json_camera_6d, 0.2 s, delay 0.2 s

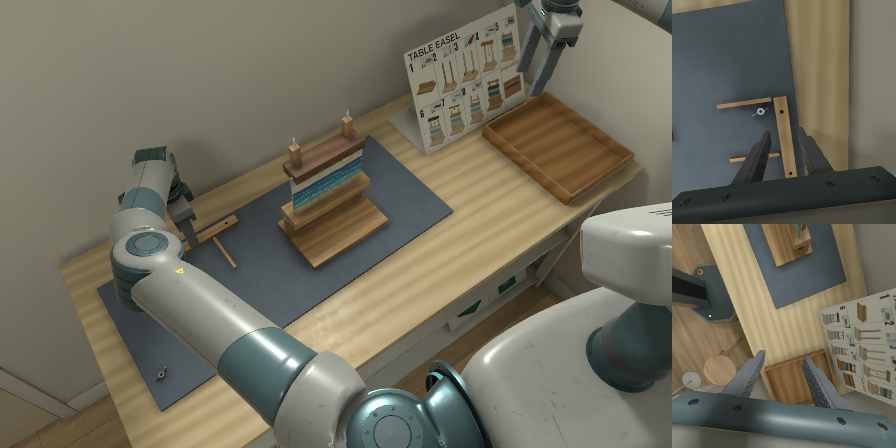R 411 -310 1024, 1 57 82, -13 -81 57, 69. L -368 26 1199, 1 57 82, -61 -65 45, 48. Base. Camera 1061, -1 -57 -82
{"right": {"position": [0.411, -0.310, 1.024], "rotation": [-0.992, 0.108, -0.066, -0.126, -0.814, 0.567], "gripper": 0.069}, "left": {"position": [-0.368, 0.026, 1.199], "rotation": [-0.793, 0.505, -0.340, -0.609, -0.651, 0.453], "gripper": 0.048}, "base": [0.000, 0.000, 0.000]}

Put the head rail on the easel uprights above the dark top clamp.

{"right": {"position": [0.411, -0.310, 1.024], "rotation": [-0.992, 0.107, -0.067, -0.126, -0.814, 0.567], "gripper": 0.069}, "left": {"position": [-0.369, 0.042, 1.224], "rotation": [-0.797, 0.500, -0.339, -0.604, -0.659, 0.449], "gripper": 0.048}, "base": [0.000, 0.000, -0.001]}
